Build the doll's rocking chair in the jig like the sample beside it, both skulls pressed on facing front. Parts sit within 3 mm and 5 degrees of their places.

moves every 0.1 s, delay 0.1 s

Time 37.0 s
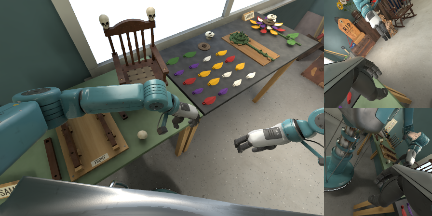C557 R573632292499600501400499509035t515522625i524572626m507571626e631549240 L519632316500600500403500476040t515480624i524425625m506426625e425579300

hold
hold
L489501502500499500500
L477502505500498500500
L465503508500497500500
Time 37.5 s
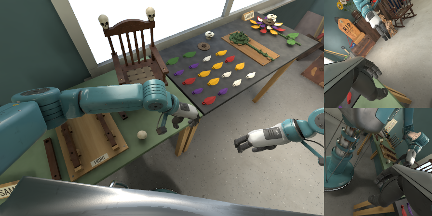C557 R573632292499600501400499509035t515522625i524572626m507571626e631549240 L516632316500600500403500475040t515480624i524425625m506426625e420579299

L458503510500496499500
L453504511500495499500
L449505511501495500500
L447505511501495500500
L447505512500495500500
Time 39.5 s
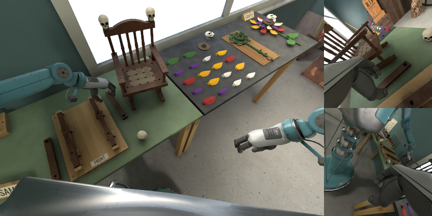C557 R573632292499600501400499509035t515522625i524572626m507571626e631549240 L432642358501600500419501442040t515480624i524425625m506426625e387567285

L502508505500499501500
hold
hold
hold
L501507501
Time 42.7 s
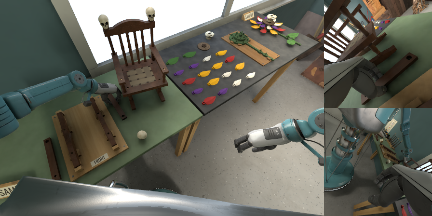C557 R573632292499600501400499509035t515522625i524572626m507571626e631549240 L436657362500600500419500441021t515473624i524437625m506437625e398575290

hold
hold
L498493498m500507497
L496486497
L493480494500498500500
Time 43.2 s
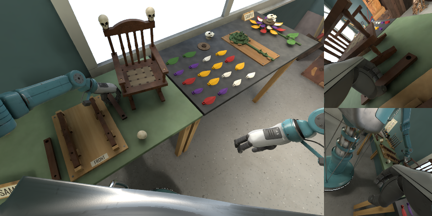C557 R573632292499600501400499509035t515522625i524572626m507571626e631549240 L435654362500600500419500441021t515473624i524437625m506437625e396574289

L493478490500495500500
L494476481501490500500
L496475471502487500500
L501477463502485499500
L508479461501484498500e475489470
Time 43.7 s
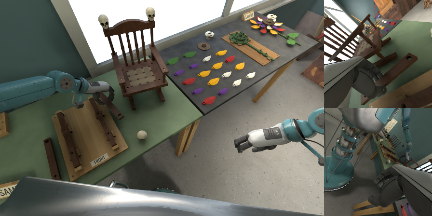C557 R573632292499600501400499509035t515522625i524572626m507571626e631549240 L433642350499600503432501427021t515473624i523437625m506437625e380562279

L517482463500483498500
L524483467500482499500
L530485473501481499500
L534486479501481498500
L537487485500482498500
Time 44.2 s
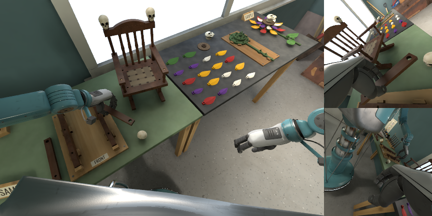C557 R573632292499600501400499509035t515522625i524572626m507571626e631550241 L446633334500600504459504409021t515473624i524437625m506437625e377567271

L537487491499482498500
L537488498499482499500
L537489503499482499500
L537490507499482499500e542524526
L536491510498482499500e546520527
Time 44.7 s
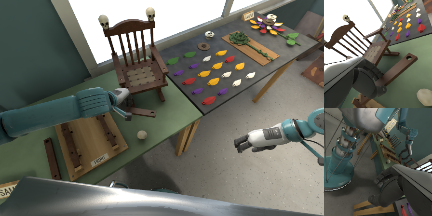C557 R573632292499600501400499509035t515522625i524572626m507571626e631549241 L466627333502600503491503400021t515473624i524437625m506437625e393581281

L537492511498483499500e549517525
L537492512498483499500e551510525
L538491512498482500500e553505524
L539489511499482500500e556503520
L539487508499483501500e557500516
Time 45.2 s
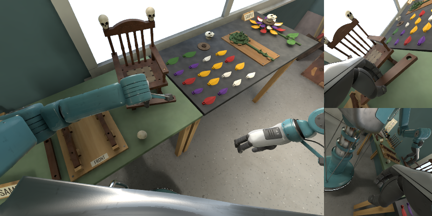C557 R573632292499600501400499509035t515522625i524572626m507571626e631549240 L486622339503600500524499403021t515473624i524437625m506437625e421586293

L538485507499483501500e557496513
L536487504500483502500e555494509
L533490503501484502500
L523497502501488502500
L512503501500492501500
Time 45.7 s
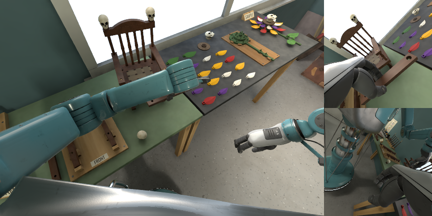C557 R573632292499600501400499509035t515522625i524572626m507571626e631549240 L503616341500600500550500413021t515473624i524437625m506437625e445584298

L505506500500495500500
L502506500
L501505500
hold
hold
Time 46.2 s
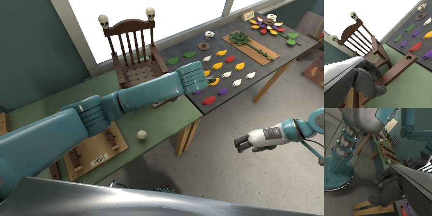C557 R573632292499600501400499509035t515522625i524572626m507571626e631549240 L505619341500600500555500416021t515473624i524437625m506437625e451584297

hold
L500503500
L500507500500499500500
L500509500
L500509500
L500509500
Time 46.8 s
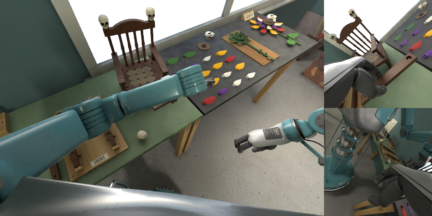C557 R573632292499600501400499509035t515522625i524572626m507571626e631549240 L505622341500600500556500417021t515473624i524437625m506437625e451584296

L499509500
L500508500
L500508500
L500509500500500499500
L500509500
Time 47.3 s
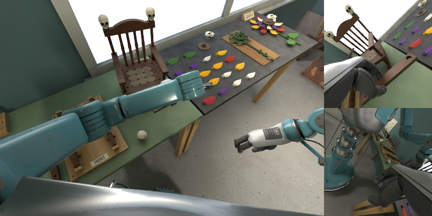C557 R573632292499600501400499509035t515522625i524572626m507571626e631549240 L505627341500600500556500417021t515473624i524437625m506437625e451586294

L500509500
L500509500501500500500
L500509500
L500508500
L500508500
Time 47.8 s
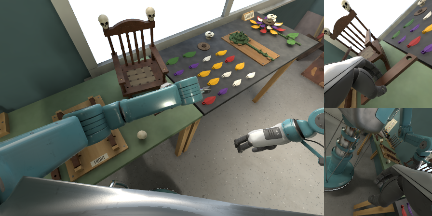C557 R573632292499600501400499509035t515522625i524572626m507571626e631549240 L505632341500600501556501417021t515473624i524437625m506437625e451588293

L500509500
L500509500
L500508500500500499500
L500508500e499500500
L500509500e499499500
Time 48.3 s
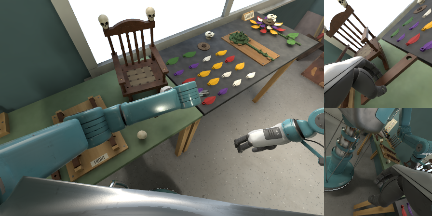C557 R573632292499600501400499509035t515522625i524572626m507571626e631549240 L505636341501600501556500417021t515473624i524437625m506437625e451589292

L500509500
L500509500
L500509500
L500509500
L500509500
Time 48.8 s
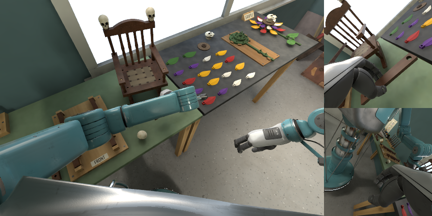C557 R573632292499600501400499509035t515522625i524572626m507571626e631549240 L505642342501600501556500417021t515473624i524437625m506437625e451590291

L500508500
L500508500
L500509500
L500509500
L500508500501500499500
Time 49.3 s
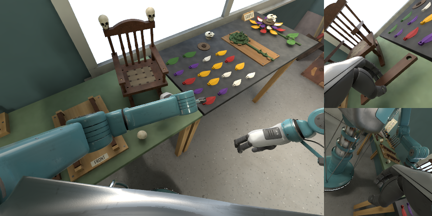C557 R573632292499600501400499509035t515522625i524572626m507571626e631549240 L505646341501600501556500417021t515473624i524437625m506437625e452591290

L500508500
L499509500
L500509500
L500509500
L500508500
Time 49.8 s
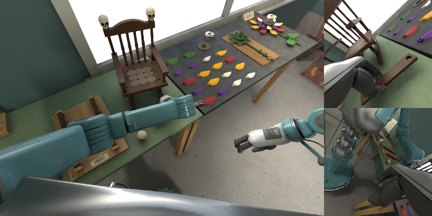C557 R573632292499600501400499509035t515522625i524572626m507571626e631549240 L505651341502600502556500417021t515473624i524437625m506437625e452592288

L500508500
L500509500e501499501
L501509500e501498503
L500506500e500497503
L500503500e500497503
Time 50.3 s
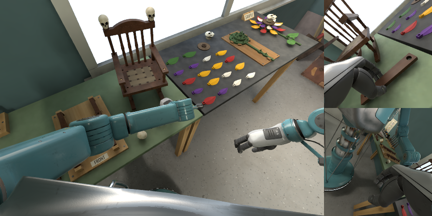C557 R573632292499600501400499509035t515522625i524572626m507571626e631549240 L505656341502600502556500417021t515473624i524437625m506437625e453592289

L500503500e500497503
L500503500e500497503
L500502500t500486497m500506498
hold
hold
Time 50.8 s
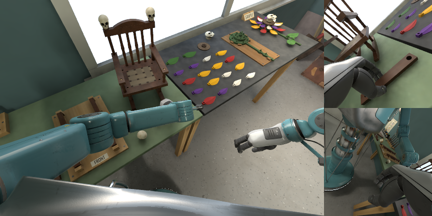C557 R573632292499600501400499509035t515522625i524572626m507571626e631549240 L505657341502600502556500417021t514474624i523438625m506437625e453591290

hold
Lt501489497i499506498m500505498
Lt500496499i500502499m500502499
Lt500501500i500499500m500499500
Lt500501500i500498500
Lt500502500i500498500m500498500
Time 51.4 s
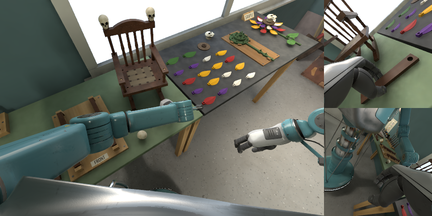C557 R573632292499600501400499509035t515522625i524572626m507571626e631549240 L505657341502600502556500417024t514475624i524437625m507436625e453591290

Lt500502500i500497500m500498500
Lt500505500i500493500m500493500
Lt501508500i500489500m500489500
Lt501506500
Lt501503500
